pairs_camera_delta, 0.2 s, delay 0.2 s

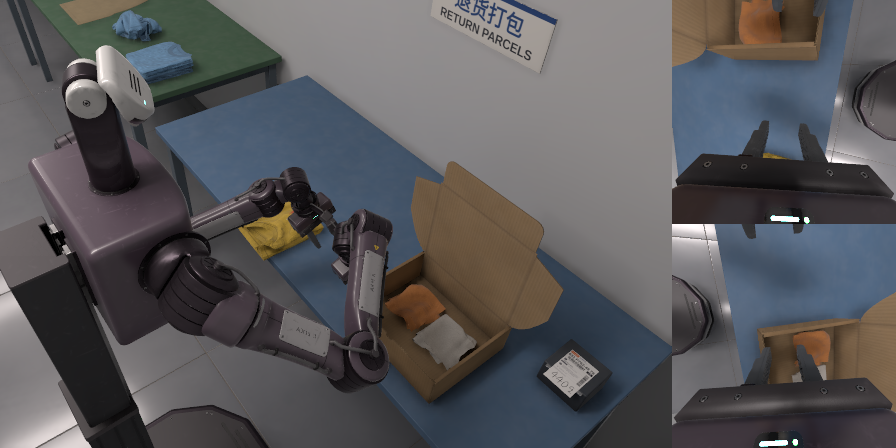R 61 127 1392, 16 45 88, 76 -62 18, 36. L -30 35 1478, 32 61 72, -76 62 -19, 42. Base. Camera 2042, 4 -71 -70

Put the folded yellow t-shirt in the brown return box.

R: position x=-1 y=+0 z=+0 | L: position x=+0 y=+0 z=+0 | base forward=-40 left=+117 turn_left=-0.3
